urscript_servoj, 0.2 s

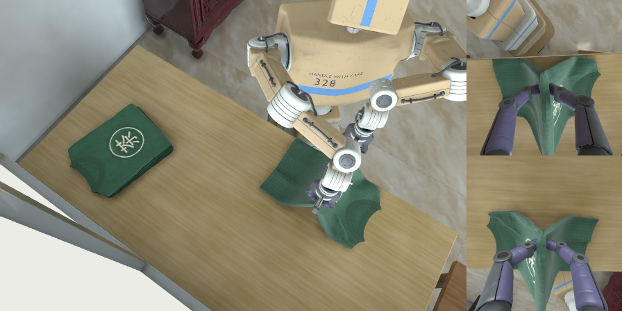R joints 118 -1 -125 63 -71 39 -78, 481 -140 974, 0 0 -100, -65 -76 0, 4, tips 0 -13 144, 0 8 144. L joints 122 -8 -102 100 -69 27 69, 303 11 973, 0 0 -100, 65 76 0, 4, tips 0 11 144, 0 -9 144. Torso joints 473. Base. Camera 775 -461 2117, -39 5 -92, 11 99 1
servoj([2.0544, -0.0129, -2.1798, 1.0957, -1.2323, 0.6765, -1.3531]) # right
rq_move(247) # right
set_thumb([0.000, -0.013, 0.144]) # right
set_index([0.000, 0.008, 0.144]) # right
servoj([2.1264, -0.1312, -1.7824, 1.7446, -1.1974, 0.4646, 1.2034]) # left
rq_move(248) # left
set_thumb([0.000, 0.011, 0.144]) # left
set_index([0.000, -0.009, 0.144]) # left
set_torso([0.473])
set_base([0.000, 0.000, 0.0000])

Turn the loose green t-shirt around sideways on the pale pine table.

servoj([2.0700, -0.0223, -2.1907, 1.0773, -1.2421, 0.7037, -1.3694]) # right
rq_move(255) # right
set_thumb([0.000, 0.007, 0.134]) # right
set_index([0.000, -0.020, 0.127]) # right
servoj([2.1556, -0.1316, -1.7827, 1.7376, -1.1902, 0.4956, 1.2007]) # left
rq_move(255) # left
set_thumb([0.000, -0.008, 0.134]) # left
set_index([0.000, 0.020, 0.128]) # left
set_base([0.000, 0.000, 0.0004])
